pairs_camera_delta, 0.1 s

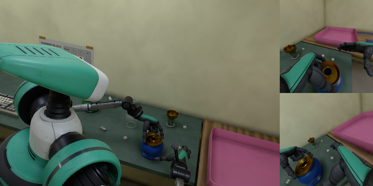R 136 281 1112, -52 3 86, 84 -18 51, 96, tips 15 -36 106, 21 130 107, 4 130 108, -13 131 105, -30 123 86. L 70 227 1187, 15 99 -5, -92 12 -38, 60, tips 15 5 125, 15 -95 126, 7 -45 63, -10 -43 56, -22 -42 51. Base. Camera 868, 11 -86 -49

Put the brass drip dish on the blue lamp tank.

R: position x=+0 y=+0 z=+0 thumb thumb_x=+0 thumb_y=+0 thumb_z=+0 index index_x=+0 index_y=+0 index_z=+0 middle middle_x=+0 middle_y=+0 middle_z=+0 ring ring_x=+0 ring_y=+0 ring_z=+0 little little_x=+0 little_y=+2 little_z=-3 | L: position x=+0 y=+1 z=+0 rotation rx=+0.1 ry=+0.0 rz=-0.1 grip=+3 thumb thumb_x=-1 thumb_y=+2 thumb_z=+0 index index_x=+0 index_y=-2 index_z=+0 middle middle_x=+0 middle_y=+0 middle_z=+0 ring ring_x=+0 ring_y=+0 ring_z=+0 little little_x=+0 little_y=+0 little_z=+0 | base forward=+0 left=+0 turn_left=+0.0
